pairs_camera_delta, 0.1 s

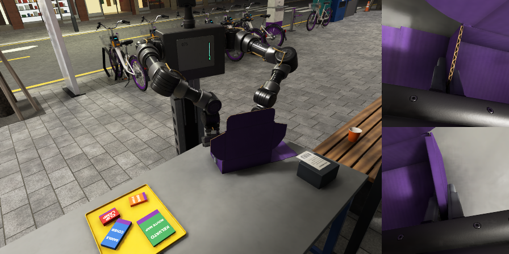R 128 156 1146, 18 98 4, -96 18 -19, 9. L 369 136 1183, 16 98 14, -97 18 -19, 2. Base. Camera 747, -7 -87 -50

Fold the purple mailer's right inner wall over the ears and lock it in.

R: position x=+4 y=+7 z=+3 rotation rx=+0.0 ry=+0.0 rz=-0.1 grip=-3 | L: position x=+3 y=+7 z=+4 rotation rx=-0.2 ry=+0.1 rz=-0.2 grip=-1
